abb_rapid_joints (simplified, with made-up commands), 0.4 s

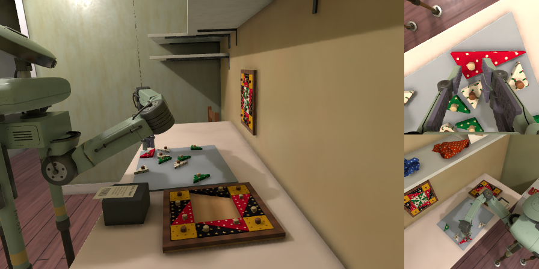R joints 4 113 -75 111 -63 95 -43, 452 356 64, 0 0 -100, 44 90 0, 32. Torso joints 519. Base. Camera 668 -890 426, 4 97 -25, 100 -5 -4
MoveAbsJ [3.6,113.3,-74.7,110.8,-62.6,95.1,-42.6], v10, fine, tool0;
g_MoveTo 31.6;
Set_torso [518.5];
Set_base [0.0,0.0,0.0];

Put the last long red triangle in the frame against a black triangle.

MoveAbsJ [3.9,112.4,-75.9,112.2,-64.0,93.7,-42.2], v40, fine, tool0;
g_MoveTo 17.6;
Set_base [-0.2,0.1,0.0];
